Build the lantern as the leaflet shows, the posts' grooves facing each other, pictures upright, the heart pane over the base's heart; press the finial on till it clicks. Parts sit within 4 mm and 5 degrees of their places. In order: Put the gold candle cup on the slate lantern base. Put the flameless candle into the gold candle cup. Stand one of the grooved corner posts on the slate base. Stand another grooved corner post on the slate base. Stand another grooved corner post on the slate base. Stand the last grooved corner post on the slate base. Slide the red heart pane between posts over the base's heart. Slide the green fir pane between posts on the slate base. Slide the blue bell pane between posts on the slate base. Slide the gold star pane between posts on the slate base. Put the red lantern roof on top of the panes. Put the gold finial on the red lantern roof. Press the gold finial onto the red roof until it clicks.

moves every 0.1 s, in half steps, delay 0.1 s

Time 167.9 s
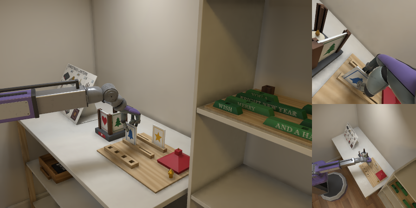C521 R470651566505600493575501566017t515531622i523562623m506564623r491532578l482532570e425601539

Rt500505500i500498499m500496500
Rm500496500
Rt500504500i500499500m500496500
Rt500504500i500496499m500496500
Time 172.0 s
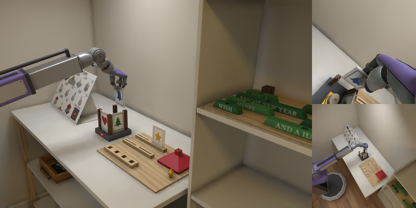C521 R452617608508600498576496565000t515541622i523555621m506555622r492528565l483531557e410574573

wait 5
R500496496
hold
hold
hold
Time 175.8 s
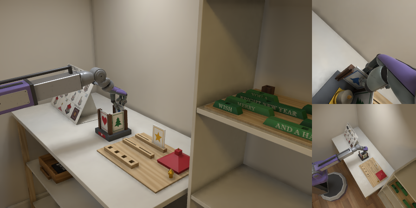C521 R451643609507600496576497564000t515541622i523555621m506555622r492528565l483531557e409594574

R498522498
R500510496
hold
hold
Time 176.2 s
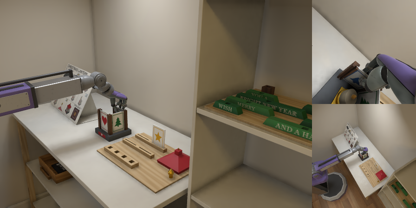C521 R451647609507600496576497564000t515541622i523555621m506555622r492528565l483531557e409599574

hold
Rt501508497i499495499m500496499r500500499
Rt501500500i500501500m500500501r500499500l499500500
Rt500499500m500501500r499500500l500500499
Ri500501500r500501500l501500500
Rt500500499i500503500m500501499r500501500l501500500
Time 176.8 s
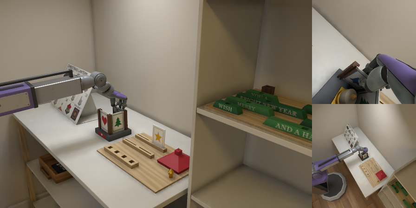C521 R451647609507600496576497564002t515539622i523556621m506556623r492528565l483531556e409599574

Rt500499500i501504501
Rt500496500i500503500m500503500
Rt500497500i500501499
Rt500495500i500502500m500504500r500500503l500500505
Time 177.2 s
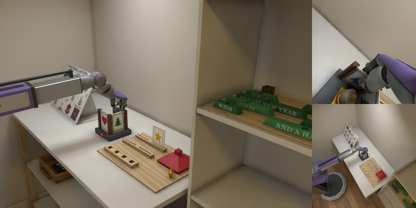C521 R451647609507600496576497564006t515537622i523560622m506558622r492529565l483531556e409599574

Ri501504501m500503500r500499506
Rr499502509l499501509
Rm500502500l500500505
Rr500501503l500500506
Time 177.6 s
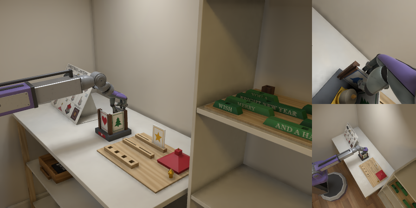C521 R451647609507600496576497564014t515533622i524563623m506562622r492529572l483531562e409599574

Ri500499500r500501503l500501506
Rr500501503
R500494498
R500478498
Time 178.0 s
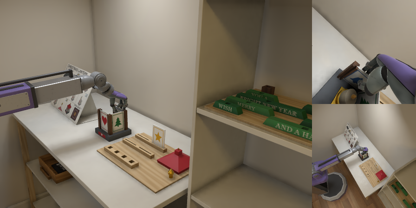C521 R451647609507600496576497564015t515533622i524563623m506563622r492531577l482532569e409599574

R500456496t500497500i500503500m501502500
R507434489500500502500t500496500m501503500
R520426478
R541444455
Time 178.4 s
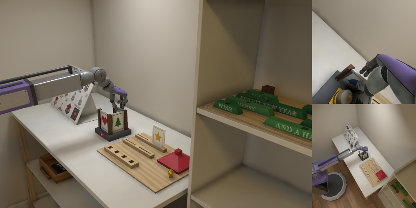C521 R452639608507600496576497564019t515530622i524565623m507565622r491532578l482532570e410592574

R561470435502498502500
R572492426502498504500
R574504423
R574510425502500502500
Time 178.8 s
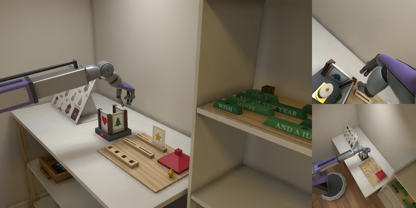C521 R463632597505600497576498565022t515529622i524565623m507566622r491532578l482532570e421585564

R574512425502500502500
R572512424502500502500
R572512424500498502500
R572512426500498502500
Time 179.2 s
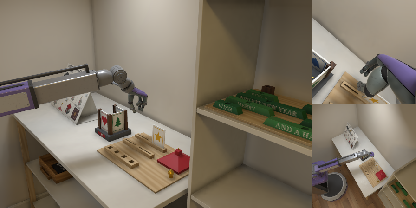C521 R479635582503600498576499565022t515529622i524565623m507566622r491532578l482532570e436588551

R572510426502500502500
R568510428502500502500
R565508432500500502500
R552508446500500502500
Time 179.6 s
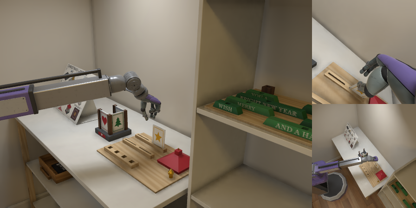C521 R494638566501600500575500566022t515529622i524565623m507566622r491532578l482532570e451590538

R538504458
R519502476
hold
hold
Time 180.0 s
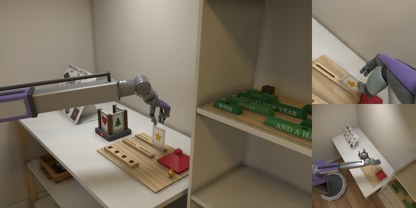C521 R503639558500600500575500566022t515529622i524565623m507566622r491532578l482532570e460591530

hold
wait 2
R498498500
hold
hold
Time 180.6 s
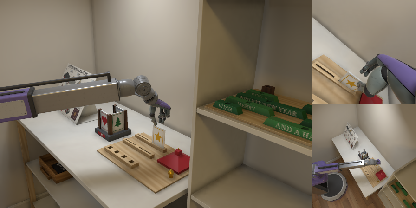C521 R503639558500600500575500566022t515529622i524565623m507566622r491532578l482532570e460591530

hold
R500518500
R500540500
R500546500502498500500
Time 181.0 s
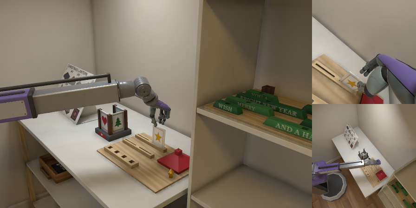C521 R503642558500600499575500566022t515529622i524565623m507566622r491532578l482532570e460592531

R498538500
R498530498
R498522500
R500512498
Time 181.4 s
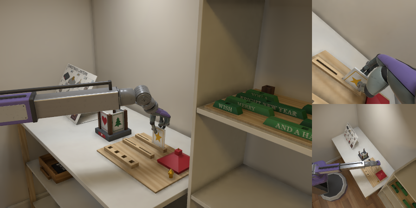C521 R503650558500600500574500567022t515529622i524565623m507566622r491532578l482532570e460600530

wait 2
Rt500501500
Rt500505500i500497500m500496500
hold
Rt500504500i500497500m500496500
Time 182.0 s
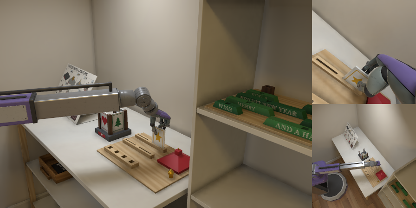C521 R503651558500600500574500567019t515530622i524565623m507565622r491532578l482532570e461602530

Rt500504501i500497500m500496501
Rt500504500i500497499m500496500
Rt500504500i500497499m500495500
Rt500505500i500498500m500495500
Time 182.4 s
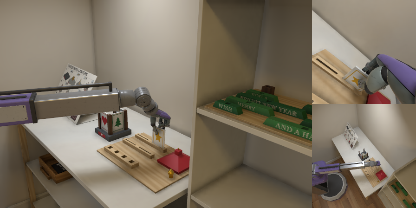C521 R503651558500600500574500567009t515536622i524560622m507560623r491532578l482532570e461602530

Rt500504500i500501500m500495500
Rt500505500i500501500m500495500
Rt500500499i500498500m499500500
Ri500499500
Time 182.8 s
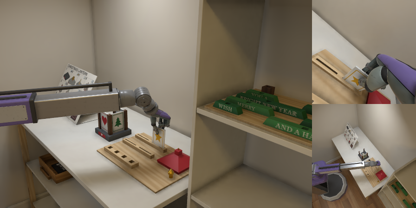C521 R503651558500600500574500567003t515539623i524560622m507555624r491532578l482532570e461602530

hold
Ri500498500
Ri500495499
hold
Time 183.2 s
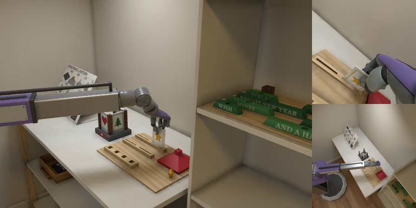C521 R503651558500600500574500567003t515538622i524558622m506556623r491532578l482532570e461602530

Rt500499500i500495498
Rt501507497i499498499m500495498r500499498
Rt502515494i498496499m500492496r500499496l501500497
Rt503520491i498493498m500490495l501499496
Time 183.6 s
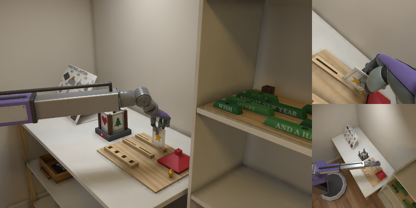C521 R503651558500600500574500567001t515539621i524555621m506554623r492531578l482532570e461602530

R498496500i498492497r500499496l502499496
R498486500t502517492r500499496l501499496
R498476498r500499496l501500496
R500472498r500499496l501499496
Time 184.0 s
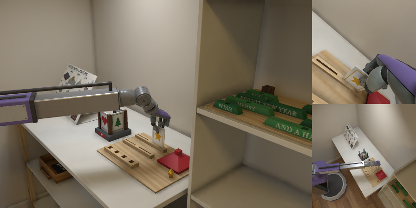C521 R503650558500600500574500567000t515540621i523554621m508554622r492530573l483531564e460601531

R500472498r500499496l501500496
Rr500499496
R498492498t502517493r500499496l500500498
Rr500499496l500500498
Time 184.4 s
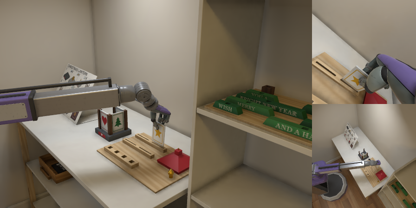C521 R503646558500600500574500567000t515540621i523555621m508554622r492529568l484530559e461597530

hold
hold
R485480510500510500500m498490495r500500497
R470464519500520500500
R455454531500528500500
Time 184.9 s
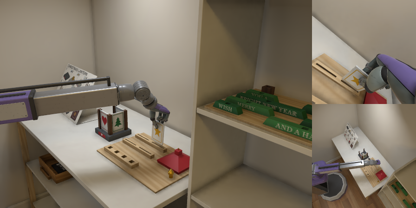C521 R501644560500600500577500563000t515540621i523555621m507554622r492528565l483530557e459596531

R446452538500534498500
R442454543500538498500
R442458543500538498500
R442458543500538498500
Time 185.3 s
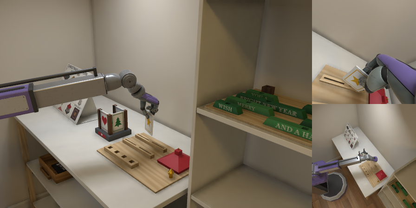C521 R491635568501600500591499542000t515540621i523555621m507554622r492528565l483530557e445588542

R440460543500538498500
R440458543500538498500
R440460543500538498500
R440460543500538500500
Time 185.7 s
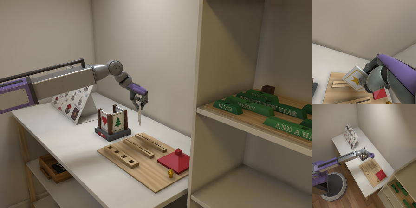C521 R479626577503600500599497515000t515540621i523555621m507554622r492528565l483530557e430582555

R442460543500538500500
R442460543500538500500
R442460543498538498500
R440460543498538500500i499493498r500501498
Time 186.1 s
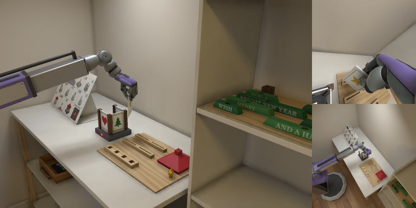C521 R467618586504600500599496488000t515540621i523555621m507554622r492528565l483530557e418575570

R440462543498538500500
R442460543498538500500
R442460543498536500500
R442464543498538500500
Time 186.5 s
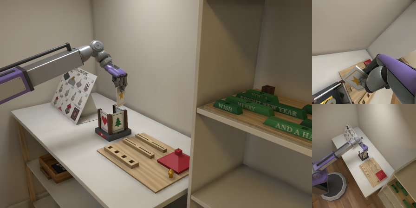C521 R455610595505600497592495461000t515540621i524554621m507554622r492529564l483531557e408569585

R442470541498538500500
R442480541500538502500
R444494540500538502500
R452518536498532502500
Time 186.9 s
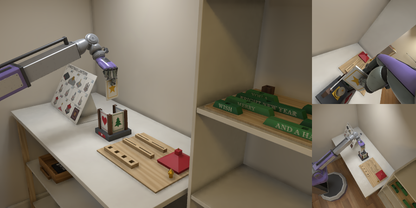C521 R442605604504600496578494437000t515540621i524554621m507554622r492529564l483531557e401564601

R459542531498526502500
R474548517498516502500
R489544507500508502500
R498532498
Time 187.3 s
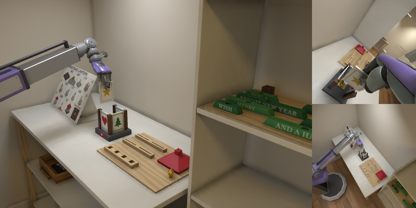C521 R435614610504600494566493426000t515540621i524554621m507554622r492529564l483531557e397570611

R500524498
R498510498
hold
hold
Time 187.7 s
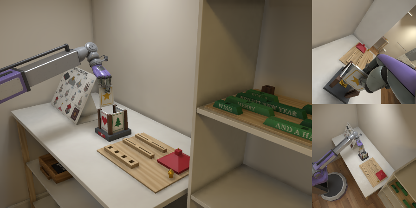C521 R435618610503600494566494425000t515540621i524554621m507554622r492529564l483531557e397574612

hold
R500498496
Ri499494498m498489494
R501498494
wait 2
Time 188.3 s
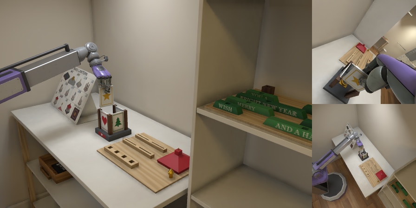C521 R435618609503600495566494425000t515540621i524554621m507554622r492529564l483531557e397574611

hold
R500498498502498498500
R502500498506496497500
hold
hold
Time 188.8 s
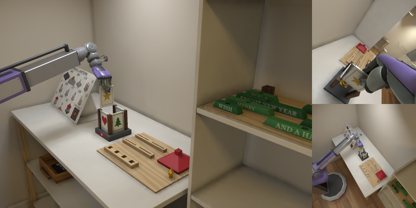C521 R436618610504600496567495426000t515540621i524554621m507554622r492529564l483531557e397574610

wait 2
R500500498
R500502498
R500504498
R500506498
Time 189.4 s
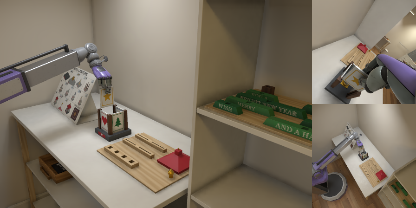C521 R436619610504600497567495426000t515540621i524554621m507554622r492529564l483531557e397575610

R498506498
R498506496
R500506496
R500506498
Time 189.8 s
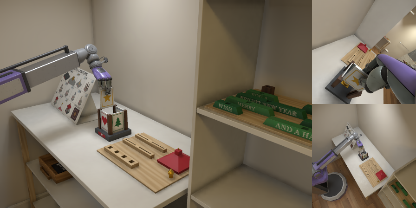C521 R436621610504600497567495426000t515540621i524554621m507554622r492529564l483531557e397576610

hold
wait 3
Ri499495499m499490495
hold
hold
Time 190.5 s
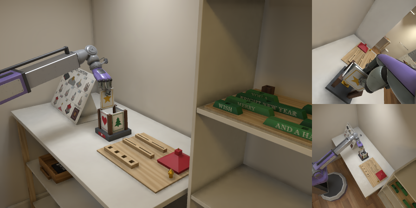C521 R436622610504600497567495426000t515540621i524554621m507554622r492529564l483531557e397577610

R500512498
R500528498
R498546498
R498558496
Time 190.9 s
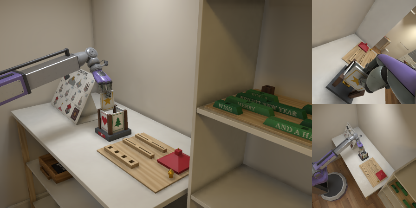C521 R436626610504600497567495426000t515540621i524554621m508554622r492529564l483531557e397580610

R500568496
R500568498
R498558498
R498544498
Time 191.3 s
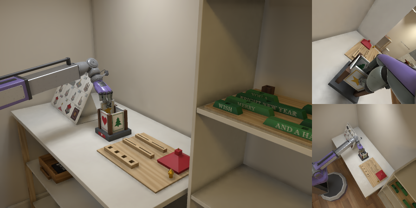C521 R436640610504600497567495426000t516540621i524554621m508554622r492529564l483531557e397592610

R500530496
R500522496
R500510498
R498502498
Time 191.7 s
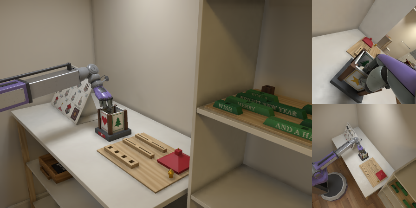C521 R436647610504600497567495426000t516540621i524554621m508554622r492529564l483531557e396599610

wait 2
R500498498
Rt501509496i499498499m499494497r500500499
Rt501500500i500501500m500501500r500500499l499500500
Rt500499500r499500500l499500500
Rr499500500l501500500
Rt500499500i500501500m500501500r501500500l501500500
